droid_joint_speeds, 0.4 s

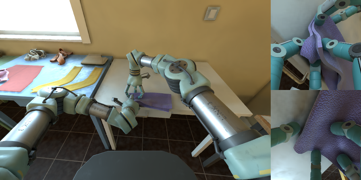R joints 95 -6 -119 37 -89 98 14, 612 3 820, -10 1 -99, -99 10 10, 52, tips 0 -35 146, 29 17 146, -30 17 146. L joints 79 18 -107 121 49 -114 -37, 547 18 821, 86 -9 -50, 50 -5 86, 9, tips 0 15 145, 9 -6 143, -10 -7 144. Torso joints 262. Base. Head 0 41. Camera 111 1 1305, 75 0 -66, 0 -100 0

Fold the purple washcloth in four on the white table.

[0.00, 0.00, 0.00, 0.01, 0.00, 0.00, 0.01, 0.69, 0.000, 0.009, -0.001, -0.012, -0.006, 0.000, 0.011, -0.007, -0.001, 0.00, 0.00, 0.00, 0.00, 0.00, 0.00, 0.00, 1.00, 0.000, 0.000, 0.000, 0.000, 0.000, 0.000, 0.000, 0.000, 0.000, 0.000, 0.000, 0.000, 0.000, 0.00, 0.00]
